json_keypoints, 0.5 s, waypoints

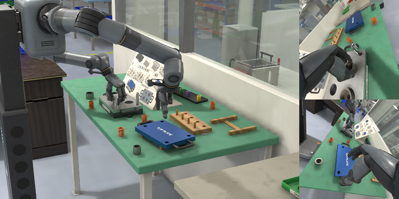R 415 -501 194, -1 0 -100, 26 97 0, 75, tips 17 1 124, 28 92 125, 6 92 124, -13 40 66. L 411 41 72, -1 -1 -100, -55 83 0, 29, tips 17 -23 123, 26 -69 125, 6 -69 124, -13 -42 57. Base. Camera -330 -2001 828, 39 86 -33, 91 -42 -1
{"right": {"points": [415.9, -501.4, 313.7, 402.7, -546.6, 193.7, 427.1, -455.3, 193.8], "thumb": [17.2, 1.1, 123.6], "index": [27.7, 92.1, 124.8], "middle": [5.6, 92.3, 124.4], "ring": [-13.1, 40.5, 66.3]}, "left": {"points": [412.1, 41.7, 191.6, 397.8, 61.5, 71.6, 424.9, 20.6, 71.6], "thumb": [16.8, -23.2, 123.2], "index": [25.5, -68.9, 124.6], "middle": [5.6, -68.7, 124.3], "ring": [-13.5, -41.9, 57.0]}, "base": [0.0, 0.0, 0.000]}

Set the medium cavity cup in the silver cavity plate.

{"right": {"points": [415.6, -501.7, 313.7, 402.4, -547.0, 193.7, 426.8, -455.4, 193.8], "thumb": [17.3, 1.1, 123.6], "index": [27.3, 92.0, 124.8], "middle": [5.6, 92.6, 124.4], "ring": [-13.3, 40.4, 65.7]}, "left": {"points": [412.4, 41.4, 183.4, 402.2, 55.2, 63.4, 421.3, 26.3, 63.4], "thumb": [19.5, -47.7, 115.9], "index": [24.5, -54.9, 120.6], "middle": [5.6, -55.8, 119.3], "ring": [-13.3, -41.5, 57.2]}}
